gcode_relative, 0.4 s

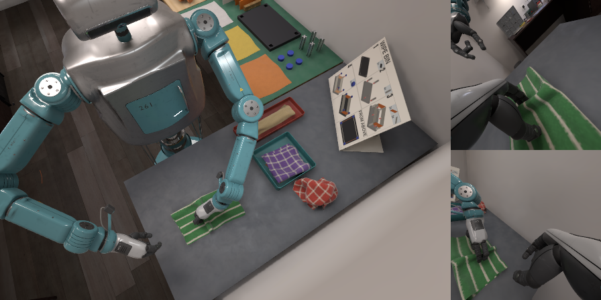R 497 -237 922, -9 42 -90, 92 38 9, 17, tips 15 24 124, 15 69 125, 7 43 74. L 483 -38 776, 0 -1 -100, 2 100 -1, 56, tips 15 -15 125, 21 -87 127, 4 -85 125. Base. Camera 719 -42 1781, -40 19 -90, 52 86 -5

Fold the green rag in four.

T1 G91 G1 X0.0 Y0.0 Z0.0 A0.0 B0.0 C0.0 S16.9
T2 G91 G1 X0.0 Y0.0 Z0.0 A0.0 B0.0 C0.0 S32.5
T2 M100 (thumb) 0.5 -0.9 -1.5
T2 M100 (index) 0.3 5.7 -1.9
T2 M100 (middle) 0.1 9.8 0.2
